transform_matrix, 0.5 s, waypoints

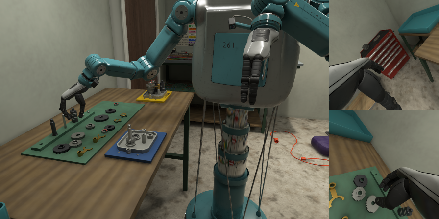R 392 -581 121, 1 -1 -100, 52 -86 1, 27, tips 15 26 125, 24 67 126, 7 68 125. L 468 66 316, 0 0 -100, -100 0 0, 96, tips 15 12 123, 21 -106 124, 4 -106 125. Base. Camera 1014 95 471, -85 -38 -37, -40 91 -2
right matrix: 0.856 0.517 0.012 0.392 0.517 -0.856 -0.006 -0.581 0.007 0.011 -1.000 0.121; gripper: 0.027; thumb: 0.015 0.026 0.125; index: 0.024 0.067 0.126; middle: 0.007 0.068 0.125
left matrix: 0.000 -1.000 0.000 0.468 -1.000 0.000 0.000 0.066 0.000 0.000 -1.000 0.316; gripper: 0.096; thumb: 0.015 0.012 0.123; index: 0.021 -0.106 0.124; middle: 0.004 -0.106 0.125
base: 0.000 0.000 0.000

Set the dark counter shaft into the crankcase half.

right matrix: 0.861 0.509 0.007 0.411 0.509 -0.860 -0.018 -0.694 -0.003 0.019 -1.000 0.115; index: 0.024 0.068 0.126
